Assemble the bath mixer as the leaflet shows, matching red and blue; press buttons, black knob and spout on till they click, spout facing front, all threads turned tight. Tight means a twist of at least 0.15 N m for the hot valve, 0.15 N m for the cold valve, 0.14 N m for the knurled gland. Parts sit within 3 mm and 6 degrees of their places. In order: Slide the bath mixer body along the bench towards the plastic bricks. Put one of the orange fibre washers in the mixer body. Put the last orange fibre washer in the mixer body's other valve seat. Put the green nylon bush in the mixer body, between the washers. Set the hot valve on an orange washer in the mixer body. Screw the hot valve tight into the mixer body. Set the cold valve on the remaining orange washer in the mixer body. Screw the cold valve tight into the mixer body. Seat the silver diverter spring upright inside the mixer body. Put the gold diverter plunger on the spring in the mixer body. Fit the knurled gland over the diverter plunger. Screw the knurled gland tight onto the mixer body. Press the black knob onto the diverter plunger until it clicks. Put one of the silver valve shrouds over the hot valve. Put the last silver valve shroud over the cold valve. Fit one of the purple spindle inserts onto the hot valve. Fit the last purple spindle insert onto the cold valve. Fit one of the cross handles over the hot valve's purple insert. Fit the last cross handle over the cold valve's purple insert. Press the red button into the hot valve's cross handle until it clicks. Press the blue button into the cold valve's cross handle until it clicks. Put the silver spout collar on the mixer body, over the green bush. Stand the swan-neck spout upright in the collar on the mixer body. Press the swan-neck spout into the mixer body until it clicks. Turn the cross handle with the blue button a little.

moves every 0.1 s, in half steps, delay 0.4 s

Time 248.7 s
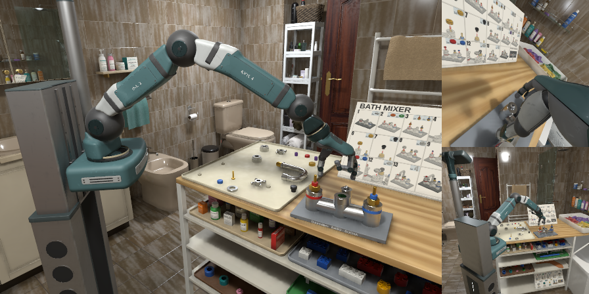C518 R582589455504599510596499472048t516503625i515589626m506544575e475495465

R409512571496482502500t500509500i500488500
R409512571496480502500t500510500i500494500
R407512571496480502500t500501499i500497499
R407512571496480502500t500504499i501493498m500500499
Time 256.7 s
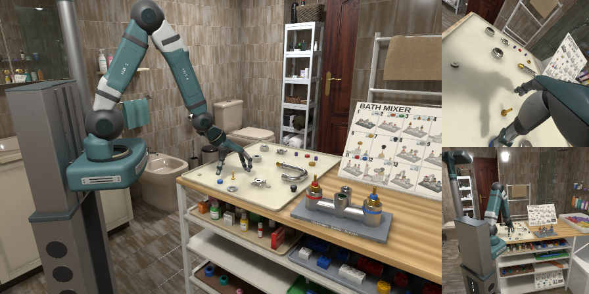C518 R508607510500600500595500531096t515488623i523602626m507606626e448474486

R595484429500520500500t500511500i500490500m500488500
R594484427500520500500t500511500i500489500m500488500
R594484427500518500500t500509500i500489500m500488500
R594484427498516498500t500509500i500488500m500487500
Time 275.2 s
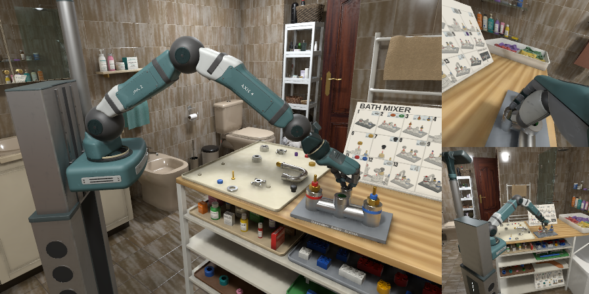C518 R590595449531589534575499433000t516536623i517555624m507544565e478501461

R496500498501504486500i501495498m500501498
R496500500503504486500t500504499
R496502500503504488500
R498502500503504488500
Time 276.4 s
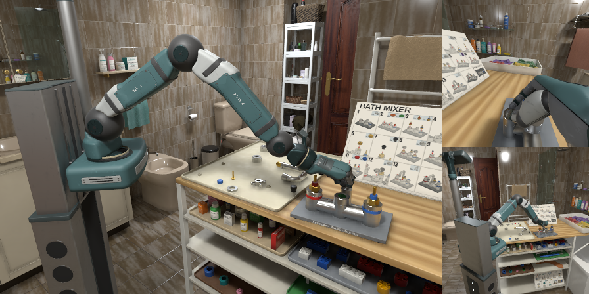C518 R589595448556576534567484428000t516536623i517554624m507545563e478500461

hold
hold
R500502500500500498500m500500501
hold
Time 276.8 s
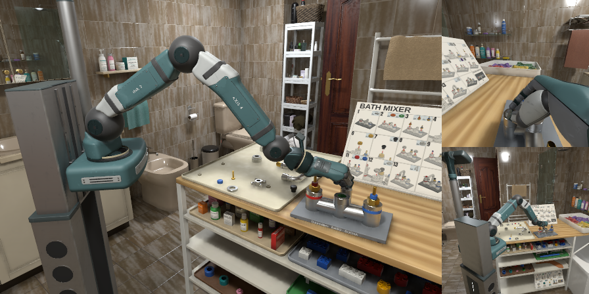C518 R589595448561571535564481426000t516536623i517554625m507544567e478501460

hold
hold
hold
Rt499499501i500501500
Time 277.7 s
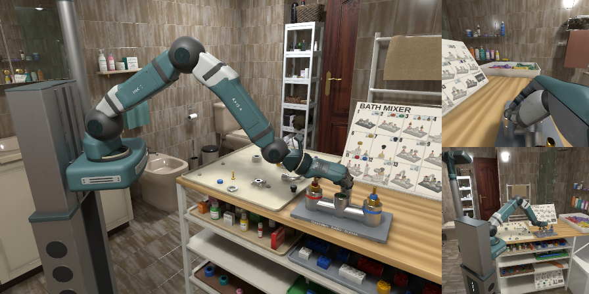C518 R589595448563570535564480426000t516536623i517554625m507544568e478501460

Rt499497500
hold
Rt500502500
hold
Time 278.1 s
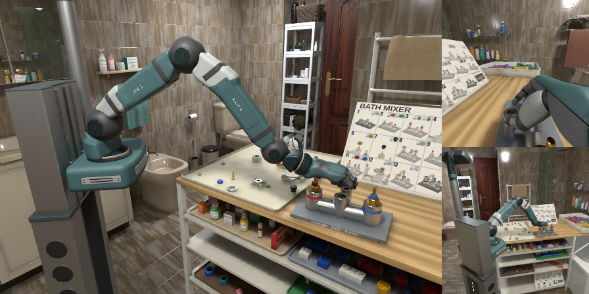C518 R589596448562570535564480426016t515525624i515568625m507543573e478501460

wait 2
R502498500500500504500
R502496500499498510500
R502494500497498512500
R502492500497496514500
R502492500496496516500
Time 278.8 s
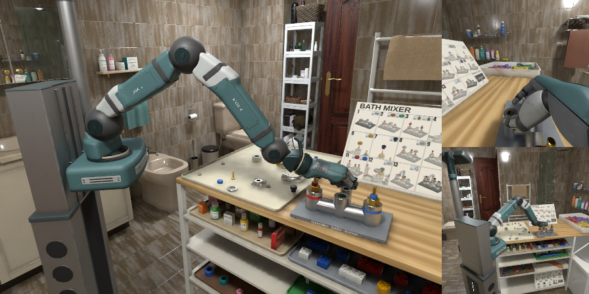C518 R589596448562570535564480426017t515524625i515569625m507543574e478501460

R502492500496496516500
R502494500497496514500
R504494500497496514500
R502494500497496514500
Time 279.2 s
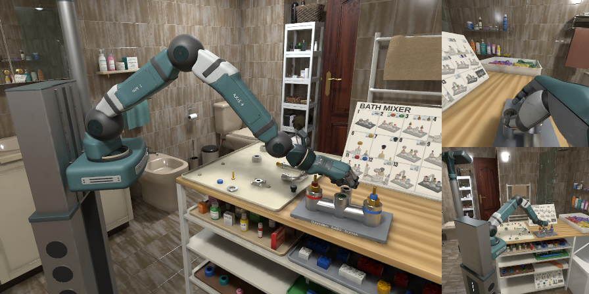C518 R589594448555576535567484427017t515524625i515569625m507543574e478500461

R502492500496496516500
R502492500496496516500
R504492500497496514500
R504494500497496514500
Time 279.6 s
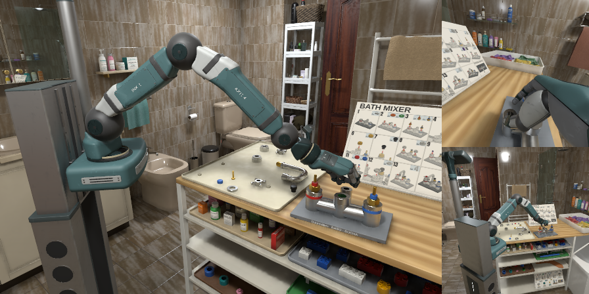C518 R590594448546582534570490430017t515524625i515569625m507543574e477499461

R502494502497496514500
R502496500499496510500
R500498500499498506500
hold
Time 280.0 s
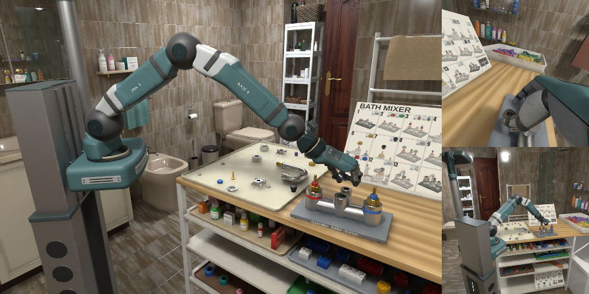C518 R590592448536587534573496432017t515524625i515569625m507543574e477499461

hold
R500500500
hold
hold
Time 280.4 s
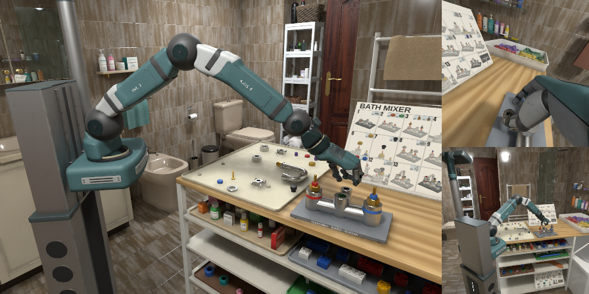C518 R590592448530589534575500434017t515524625i515569625m507543574e477499461

hold
R491482507498498500500t500506500i500495500
R478466516496494502500
R452472535492486503500i500495500
R428494553489480505500t500502499i500497499
R417508564487476507500t501506498i501494498m500500498
R415512566487474507500t500502500i500498500m499500500
R415512568485474507500t500504499i500496499m500500498
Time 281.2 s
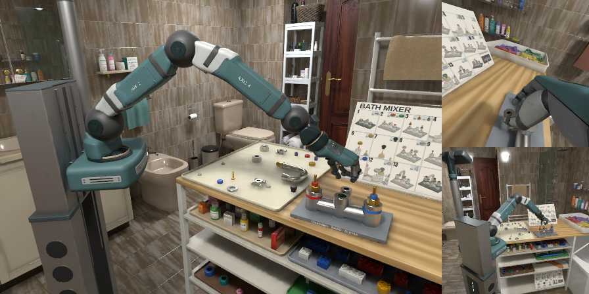C518 R588588450529590533576499435011t515528625i515566626m507543574e475496462

R417512568487472507500t500504499i501495499m500500497
R417512568487472507500t500498501i500502501m500500501
R415514568487472507500t500500501i500501500m500500502
R415514570485470507500t500504499i500497499m500500499
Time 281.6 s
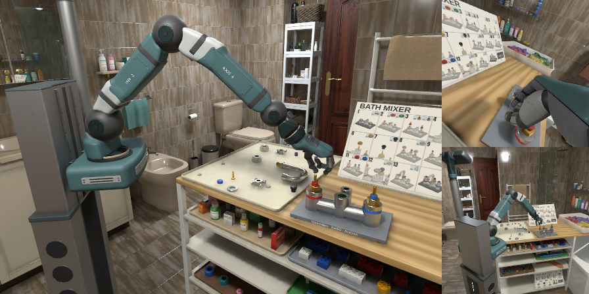C518 R572589461521594529585497448004t516533623i516561624m507543573e466486467

R415512570485468505500t500498500i500501500m500501501
R415512570485468505500i499503501
R415512570487468505500
R417512570487468505500
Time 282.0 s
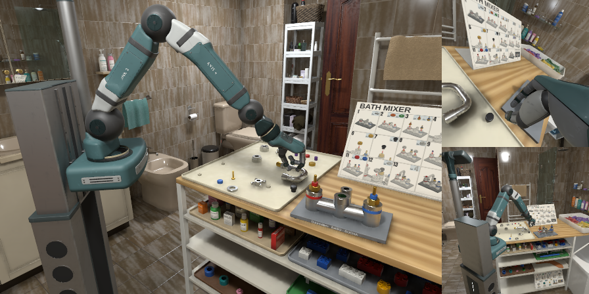C518 R554592474512597522594496466004t515533624i516561625m506543573e458479472

R417514570487466505500
R419512568488464503500
R421512567488464503500
R425512563490466503500
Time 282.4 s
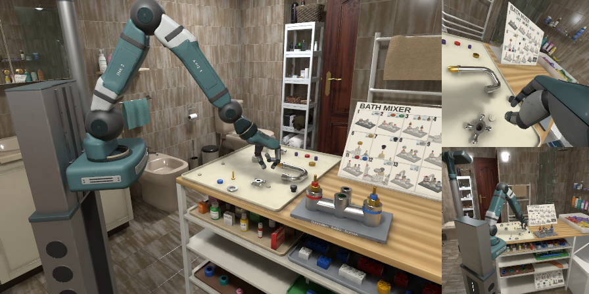C518 R536594487505599514599496488006t515532624i515562625m506544574e450474476

R432514558490468501500
R452520541494478501500
R473522526498488502500
R491516513
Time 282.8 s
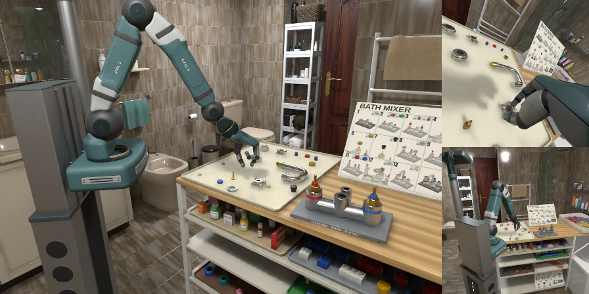C518 R519597500501600505599498513007t515531624i515562625m506544574e443471480

R497506506500498500500
hold
hold
hold
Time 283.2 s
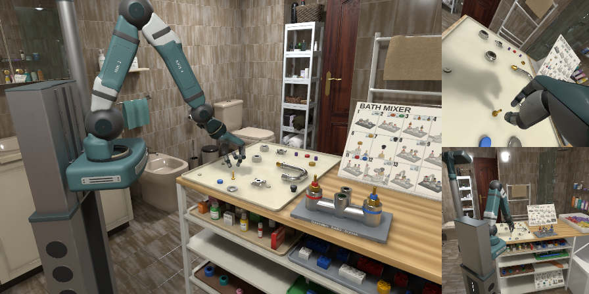C518 R509600508500600500596500529007t515531624i515562625m506544574e441471483

hold
hold
R497516508500498500500
R497532512
R499536510500498500500
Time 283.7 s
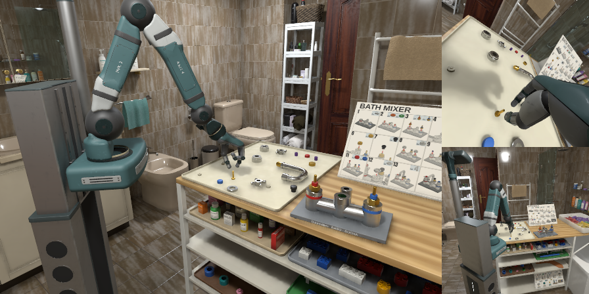C518 R509601509500600500595500530007t515531624i515562625m506544574e442471484

R500530504
R500518500
hold
hold
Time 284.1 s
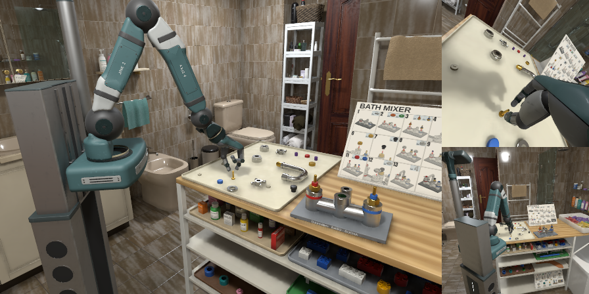C518 R508605510500600500595500531007t515531624i515562625m506544574e445473485

hold
hold
hold
R500500498
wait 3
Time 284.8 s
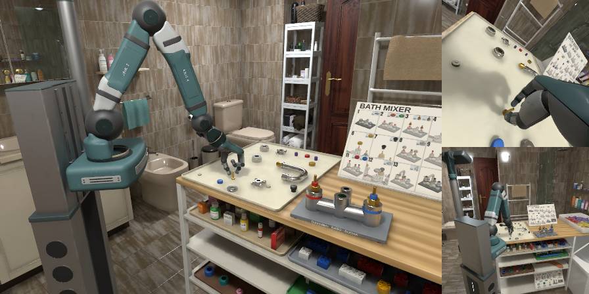C518 R508609510500600500595500531007t515531624i515562625m506544574e449475487

Rt500504500i501496500
hold
Rt500504500
Rt500504500i500496500
Ri500496500
Rt500503500i500496500
Rt500504500i501496500
Rt500501499i500498499
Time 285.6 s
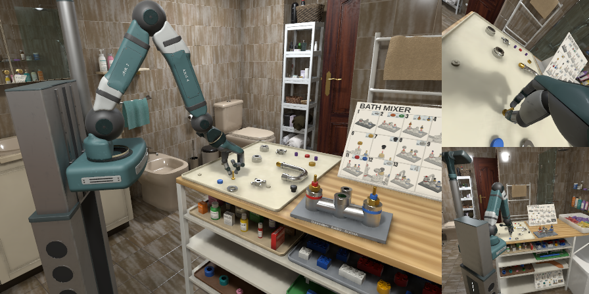C518 R508609510500600500595500531001t515535624i516559625m506544574e449475487

Rt500503499i500497499m500500498
Rt500505499i500496499m500500497
Rm500500497
Ri501495499m500500497
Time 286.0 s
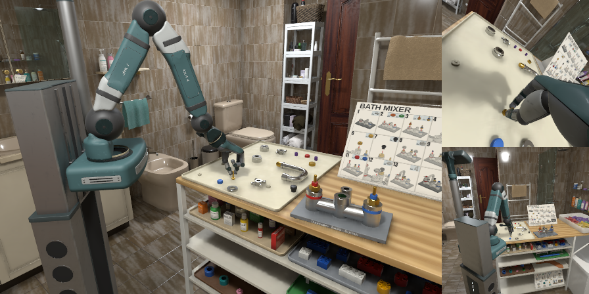C518 R508608510500600500595500531000t515537625i516556626m506544574e449475487

hold
hold
R509480495500502500500
R519460486500506500500
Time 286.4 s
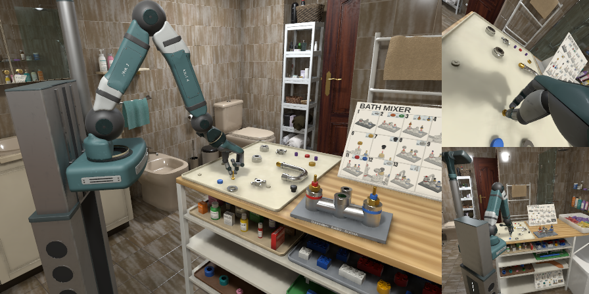C518 R508608510500600500595500531000t515538625i516555626m506544571e449475487

R546458466500512500500
R570470447500518500500
R585478438500520500500m500500499
R587480434500520500500
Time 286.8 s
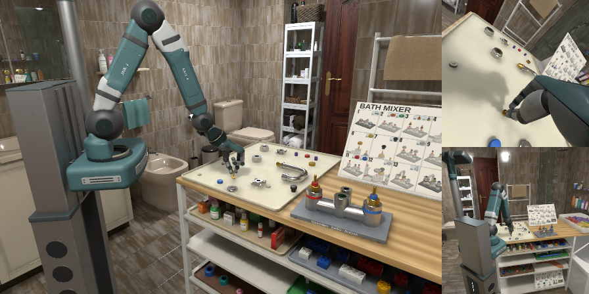C518 R510606509500600500595500530000t515538625i516555626m507544570e448474486

R585480432500518500500
R587480432498518500500
R587482432498516500500
R587482432498514498500
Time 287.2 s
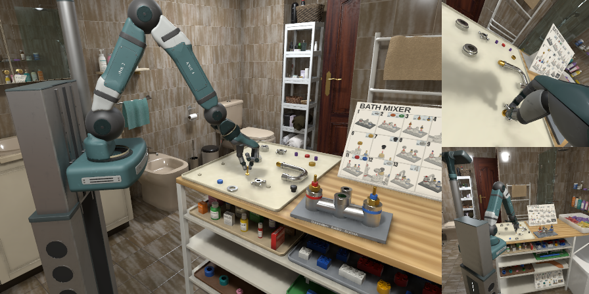C518 R523600499500600500598500518000t515538625i516555626m507544569e447473482

R585480432500514498500
R585480432500514498500
R585480432500512500500
R585482434500512500500
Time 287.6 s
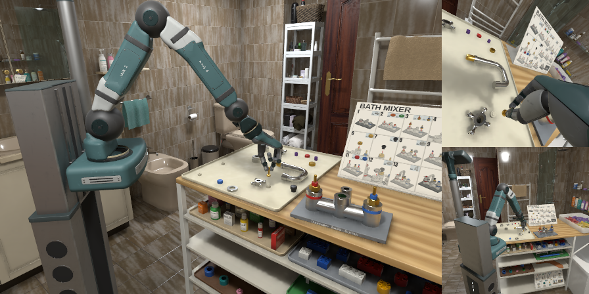C518 R541596486499600500600501506000t515538625i516555626m507544569e454477477

R585482434500512498500
R585480434500510498500
R585480434498510498500
R585482436498508498500
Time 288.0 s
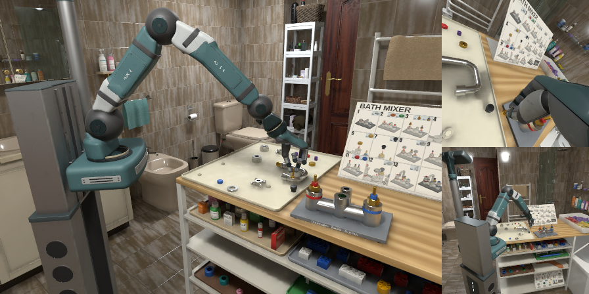C518 R559592473499600500600501497000t515538625i516555626m507544569e461482473

R581484438500508498500
R574486441500508498500
R552502459
R526516478500502498500
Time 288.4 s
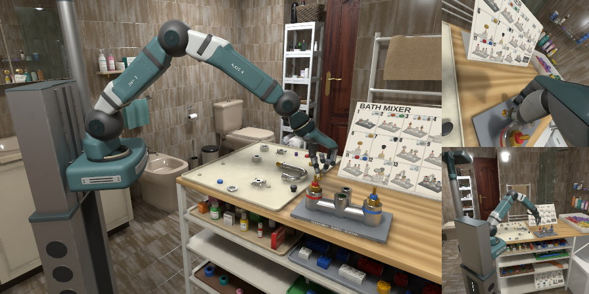C518 R577588459499600500599501489000t515538625i516555626m507544569e470490468

R509516493
hold
Rt501504498
hold
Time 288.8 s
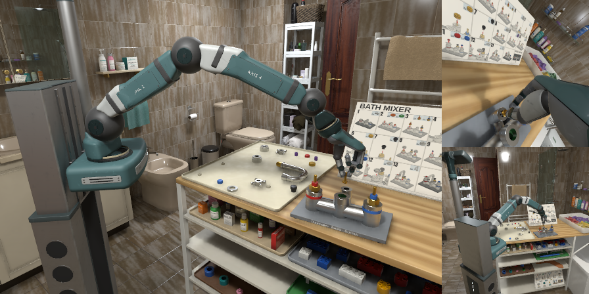C518 R590587449499600500599501485000t515538625i516555626m507544569e479501463

R498500500500500500500
hold
hold
hold
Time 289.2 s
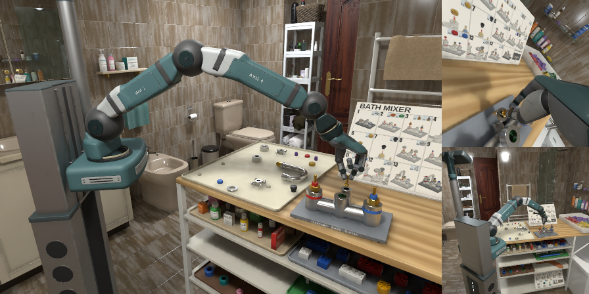C518 R590588449500600500599500484000t515538624i516555626m507544569e480503463

R500500500498498498500
R500502498496496496500
R502502498495494493500
R502504498495494493500
R500504500495496493500
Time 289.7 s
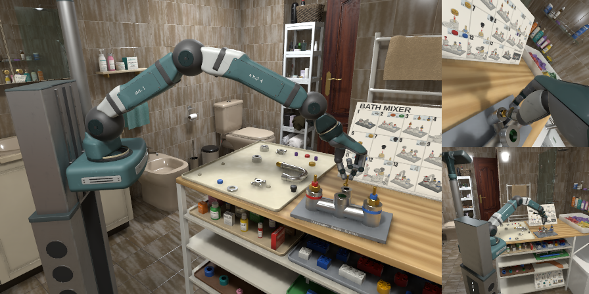C518 R590588449500600500599500484000t516538624i516555626m507544569e480503462

R500504500497496494500
R500510500496496496500
R500518500
R500520500
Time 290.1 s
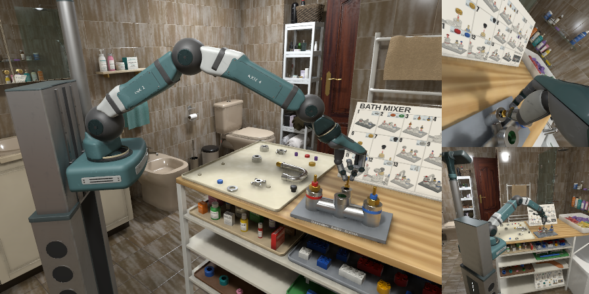C518 R591589448504600496599495488000t516538624i516555626m507544569e480502463

R500516500500500498500
R500510500
hold
hold
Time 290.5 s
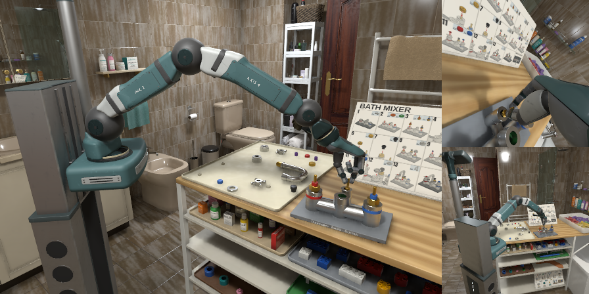C518 R591591448507600494599492490000t516538624i516555626m507544569e480502463

R500494498
R500484498
R500476500
R498474500
R498484500
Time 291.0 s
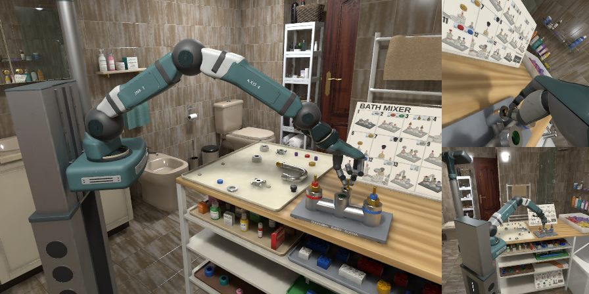C518 R591593448508600494599491490000t516538624i516555626m507544569e480503463

R500494500
hold
hold
hold
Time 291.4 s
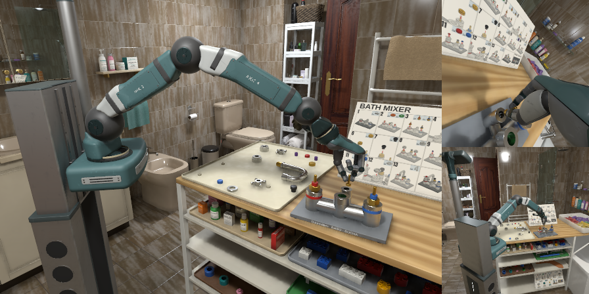C518 R591589448508600494599492490000t516538624i516555626m507544569e479501463

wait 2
R500502500502502498500
R498504500503504494500
R498506502503504492500
R498506502503504492500
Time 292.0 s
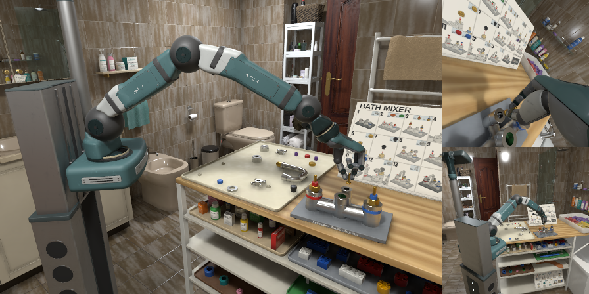C518 R591588448508600494599492490000t516538624i516555626m507544569e479501463

R498506502505506492500
R498506502505506494500
R498512502502504496500
R500518500502502496500
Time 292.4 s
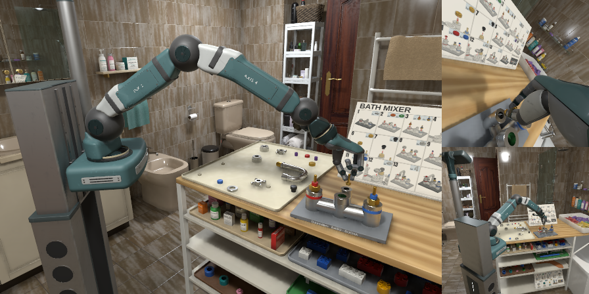C518 R591589449511599496599488488000t516538624i516555626m507544569e478500463

R500520500
R500516500
R498510500
hold
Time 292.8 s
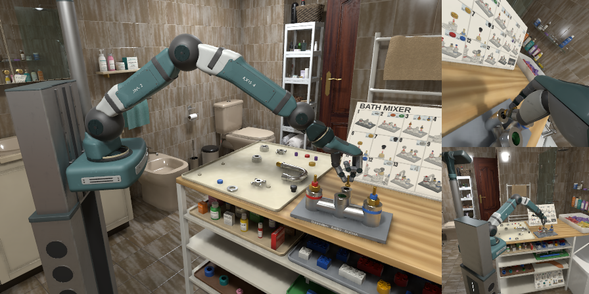C518 R590591449515599498598485484000t516538624i516555626m507544569e478500463

hold
hold
Rt500501500i500498499
Rt500499500i500501500
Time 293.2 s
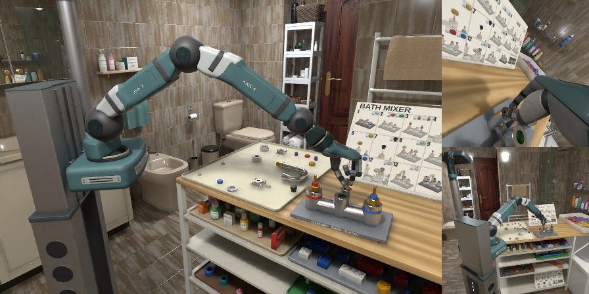C518 R590593449516599498597484484000t516538624i517555626m507544569e479501463

Rt500498500i500502500
Rt500496500i500504500
Rt500494500i499508500m500500501
Rt500496500i499506500m500499503
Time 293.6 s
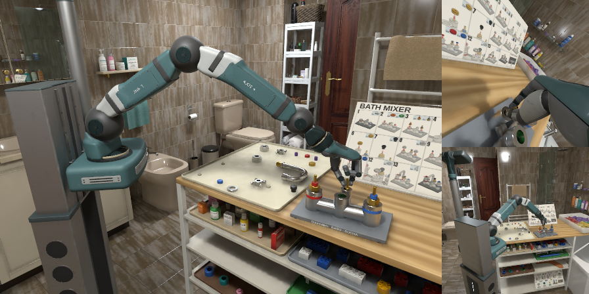C518 R590594449516599498597484484000t516538624i516554626m507544569e479501463

Rm500499504
hold
Rm500500502
Rm500500502
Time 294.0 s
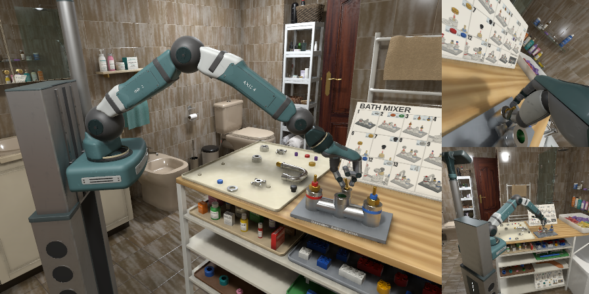C518 R590594449516599498597484484004t516533624i516560626m507544569e479501463

R500498500
hold
R500496500
R500494500
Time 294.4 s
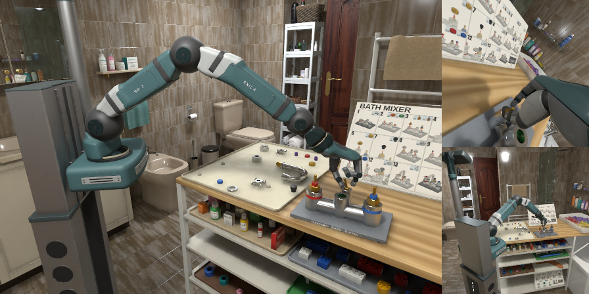C518 R590594449516599498597484484005t516532624i516562626m507543573e479501463

R500492500
hold
hold
hold
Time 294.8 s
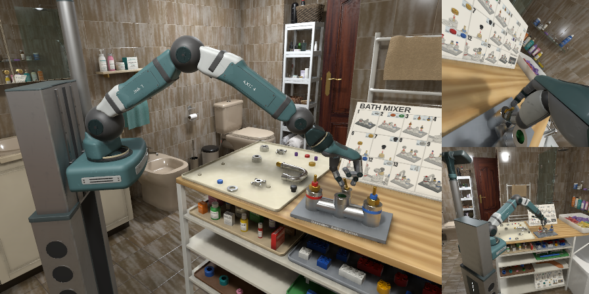C518 R590593449516599498597484484005t516532624i516562626m507543574e479501463

hold
Rt499499501
Rt499494502i500507502m499500506
Rt499480503i501521502m498506524
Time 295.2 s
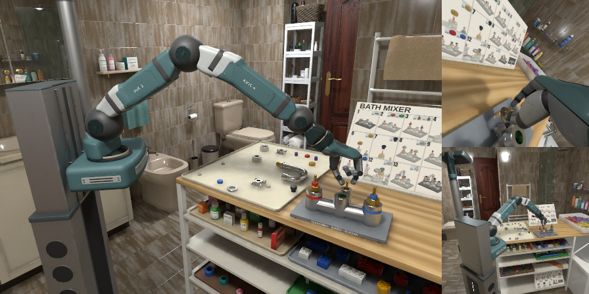C518 R590593449516599498597484484005t516532624i516562626m507543574e478500463

Rt500467500i503533500m498530544
Rt500463497i506531498m501554543
Ri504523496m504553525
Rt500486497i503513497m500533506
Ri503506499m500517500
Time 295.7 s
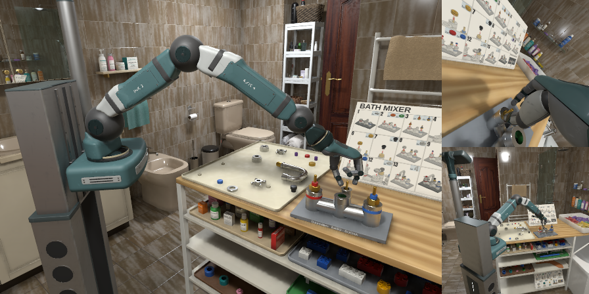C518 R590593449516599498597484484016t515525626i516570628m504543583e478500463

hold
Ri501500500
hold
R501490508500498500500t500517502i500488501m500488500
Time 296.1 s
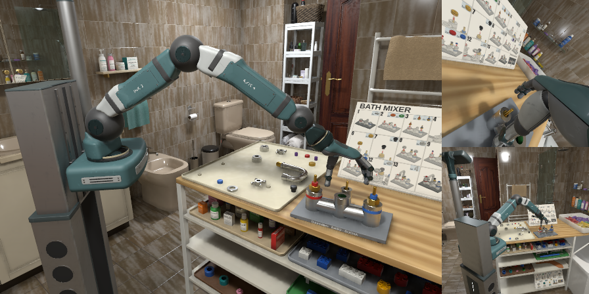C518 R590593449516599498597484484096t515490623i522603625m507599625e478500463

R500474522500496502500
R501474550500492502500t500515501i500489500m500488500
R502494583500486504500t500510500i500492499m500488500
R502514607499482506500t500510500i500491500m500488500
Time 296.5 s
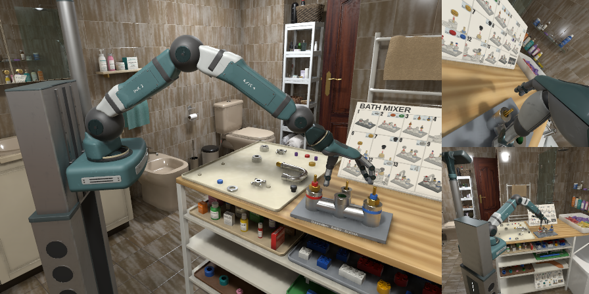C518 R590593449516599498597484484096t515488623i524604625m506606625e478500463

R503520615501482506500t500512500i500489500m500488500
R503522615501482506500t500511500i500489500m500488500
R503522615499482506500t500503500i500493500m500493500
R503522617499482506500t500502499i500499499m500497499
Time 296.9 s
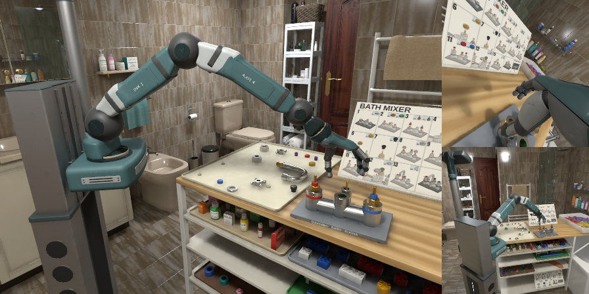C518 R591589459514599499598486489069t515506625i524590626m506591625e477499467

R501522617499482506500t500502500i500496500m500496500
R501520617499482506500t500502500i500497500m500498500
R501522617499482506500t500502500i500497500m500498500
R503522617499484506500t500502500m500499500
